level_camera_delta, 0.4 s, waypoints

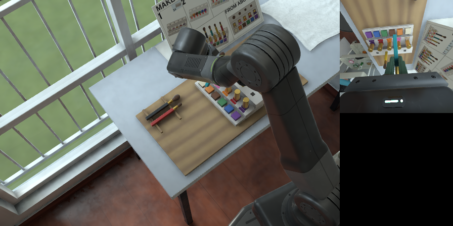R 39 1055 729, 31 92 24, -61 0 80, 11. Base. Camera 1251, -9 88 47, 99 10 0

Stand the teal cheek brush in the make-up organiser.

R559512539533499457489 B500500500
